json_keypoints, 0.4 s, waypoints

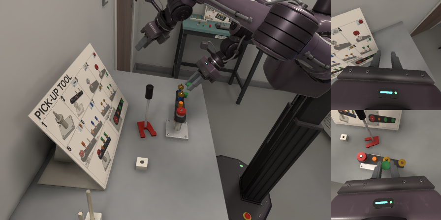R 442 137 159, 56 25 -79, 40 -92 0, 22. L 649 142 282, 57 -21 -79, -35 -94 0, 30. Base. Camera 458 871 584, 7 -78 -62, -97 -20 14
{"right": {"points": [375.1, 107.2, 254.1, 433.6, 156.1, 159.2, 450.7, 117.4, 159.1]}, "left": {"points": [580.6, 167.5, 377.5, 640.6, 119.2, 282.1, 657.8, 165.7, 282.3]}, "base": [0.0, 0.0, 0.000]}

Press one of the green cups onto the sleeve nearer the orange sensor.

{"right": {"points": [376.1, 105.9, 253.4, 439.1, 144.7, 158.4, 447.2, 126.3, 158.4]}, "left": {"points": [580.7, 167.3, 377.4, 640.8, 119.2, 282.1, 657.9, 165.7, 282.3]}, "base": [0.0, 0.1, 0.000]}
